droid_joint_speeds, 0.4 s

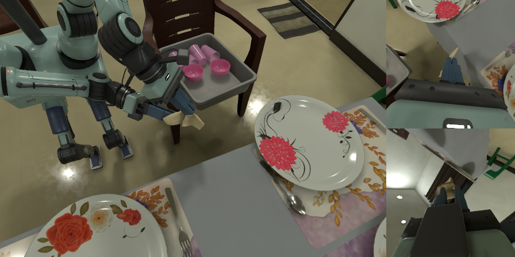R joints -24 61 35 94 9 -45 76, 385 343 818, 66 73 -17, -61 38 -69, 22. L joints 13 6 12 97 117 -49 70, 424 383 886, 41 46 -79, 70 -71 -5, 2. Torso joints 151. Camera 715 265 1333, -45 21 -87, 38 92 2

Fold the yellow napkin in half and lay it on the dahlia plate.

[-0.06, -0.21, -0.18, 0.31, -0.05, -0.12, -0.30, 0.76, 0.00, 0.00, 0.00, 0.00, 0.00, 0.00, 0.00, 1.00, 0.000]
